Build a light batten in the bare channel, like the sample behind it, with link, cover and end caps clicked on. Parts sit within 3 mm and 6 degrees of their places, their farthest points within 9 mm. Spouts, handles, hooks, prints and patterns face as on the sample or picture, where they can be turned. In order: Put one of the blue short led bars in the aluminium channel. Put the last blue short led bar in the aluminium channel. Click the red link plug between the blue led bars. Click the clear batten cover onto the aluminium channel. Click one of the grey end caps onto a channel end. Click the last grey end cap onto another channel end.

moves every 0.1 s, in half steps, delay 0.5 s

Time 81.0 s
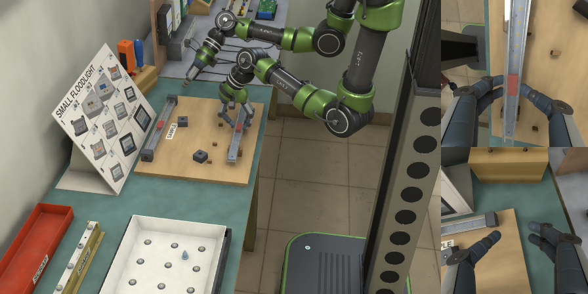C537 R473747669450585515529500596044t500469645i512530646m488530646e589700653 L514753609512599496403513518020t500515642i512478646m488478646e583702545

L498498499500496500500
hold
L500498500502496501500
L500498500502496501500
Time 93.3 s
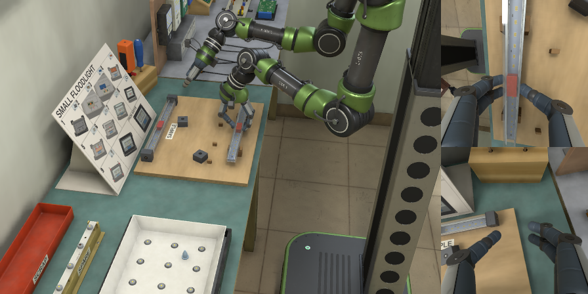C537 R473747669450585515529500596044t500469645i512530646m488530646e589700653 L514755609511599495403512522020t500514642i512477647m488478646e583702546

hold
hold
L501522498
L501518498t500482492i500522493m500522493
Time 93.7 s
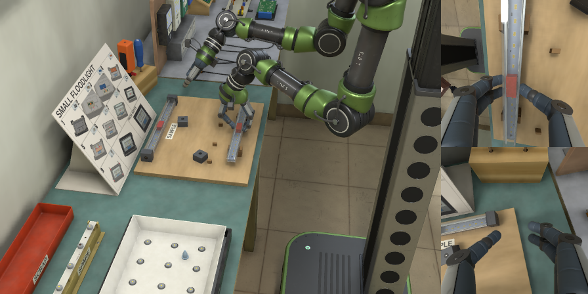C537 R473747669450585515529500596044t500469645i512530646m488530646e589700653 L514755609512599496403513522020t500514642i512476646m488477646e583702546

L501512498499498502500t500494498i500508499m500508499
L501506498t500501500i500499500m500499500
L501502498t500502500i500498500m500498500
L503496500500498503500t500501500i500501500m500501500
R501494493 L503486500t500502500i500501500m500501500
R503490484502498501500 L503474500t500509501i500495500m500495500
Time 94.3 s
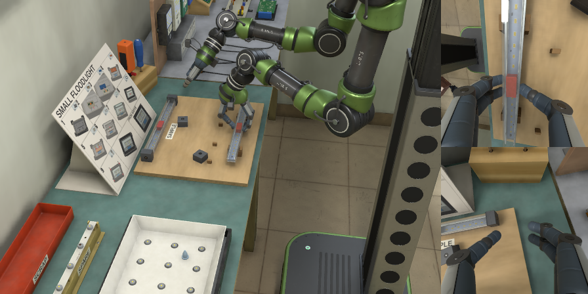C537 R473747669450585515529500596044t500469645i512530646m488530646e589700653 L514755609512599496403513522021t500514642i512476646m488477646e583702546

R505488465502494501500 L493460502503500505500t500513503i500494500m500494500
R506486445500490500500 L479450503505500509500t500513503
R505486421500484500500 L458444504508498519500i500499500m500499500
R505486403500480500500 L436442502510498529500i500502500
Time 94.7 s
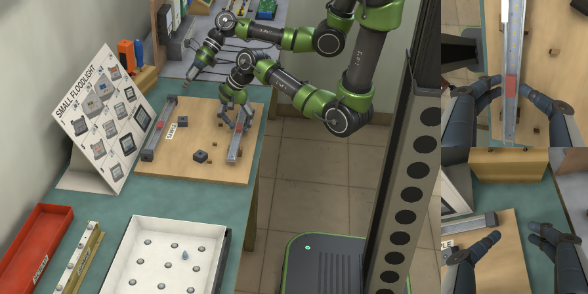C537 R473747669450585515529500596044t500469645i512530646m488530646e589701653 L514755610512599495403512520025t500516642i512473647m488474647e583702545

R505492387500476500500 L414440497511496540500i500502500
R504498382499474502500 L401436491512498549500
R504508382499474502500 L392432486510498554500
R502516388500476500500 L390428482508500556500
